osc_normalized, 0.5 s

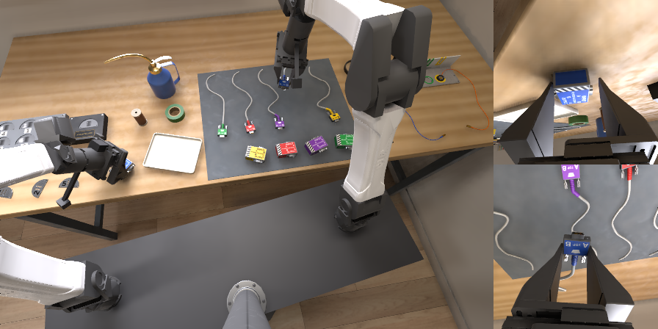R 466 -263 138, 19 1 -98, 38 92 8, 31. L 385 275 16, 37 -36 -85, 74 67 4, 57. Camera 11 -17 681, 39 -11 -91, -28 -96 0

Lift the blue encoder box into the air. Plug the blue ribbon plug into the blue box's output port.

[0.000, 0.000, 0.000, 0.000, 0.000, 0.000, 0.45, -0.035, 0.032, -0.023, -0.336, -0.322, -0.006, -0.50]
